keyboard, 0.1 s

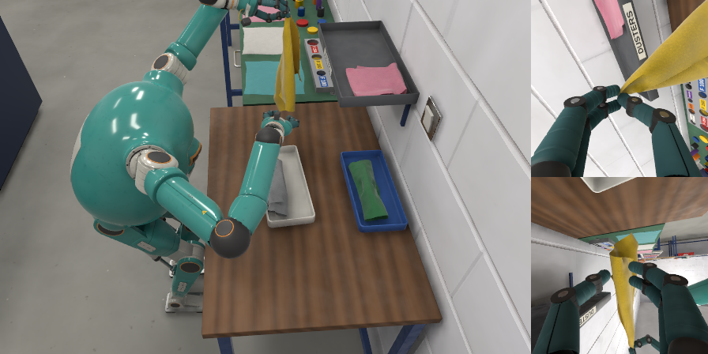R 46 850 1035, 19 40 89, -98 -1 21, 25, tips 0 -21 146, 12 21 146, -12 21 147. L 54 595 1214, 95 31 5, -30 86 42, 0, tips 0 6 144, 12 -7 146, -12 -4 145. Base. Camera 1045, -1 74 68, 100 1 0

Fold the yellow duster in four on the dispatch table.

-
